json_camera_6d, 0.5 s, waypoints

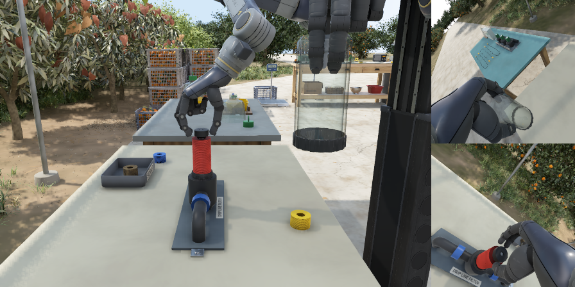R -32 -31 749, 1 96 27, -100 0 3, 37, tips 15 21 124, 24 73 126, 6 73 125, -10 41 64, -22 39 58. L 119 -94 374, 1 96 27, 25 -27 93, 50, tips 15 -13 124, 23 -78 126, 5 -77 125, -10 -43 56, -22 -41 51. Base. Camera 369, -1 -96 -27
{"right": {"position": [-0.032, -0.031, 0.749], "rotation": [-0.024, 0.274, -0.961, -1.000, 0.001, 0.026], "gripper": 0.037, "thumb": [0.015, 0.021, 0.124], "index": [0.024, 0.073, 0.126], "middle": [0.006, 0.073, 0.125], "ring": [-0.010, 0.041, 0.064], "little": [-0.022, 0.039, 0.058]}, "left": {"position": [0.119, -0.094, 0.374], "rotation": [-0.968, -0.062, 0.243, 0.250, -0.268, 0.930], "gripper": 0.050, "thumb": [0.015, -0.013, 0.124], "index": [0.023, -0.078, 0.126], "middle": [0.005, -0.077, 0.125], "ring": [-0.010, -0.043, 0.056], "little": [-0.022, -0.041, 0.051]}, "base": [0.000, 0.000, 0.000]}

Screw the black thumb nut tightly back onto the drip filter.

{"right": {"position": [-0.032, -0.031, 0.749], "rotation": [0.757, 0.172, -0.630, -0.653, 0.217, -0.726], "gripper": 0.037, "thumb": [0.014, 0.021, 0.124], "index": [0.024, 0.073, 0.125], "middle": [0.006, 0.073, 0.125], "ring": [-0.010, 0.040, 0.066], "little": [-0.022, 0.039, 0.059]}, "left": {"position": [0.119, -0.095, 0.374], "rotation": [-0.968, -0.062, 0.242, 0.250, -0.268, 0.931], "gripper": 0.035, "thumb": [0.019, -0.064, 0.105], "index": [0.021, -0.050, 0.118], "middle": [0.006, -0.051, 0.115], "ring": [-0.010, -0.043, 0.056], "little": [-0.021, -0.041, 0.051]}, "base": [0.000, 0.000, 0.000]}
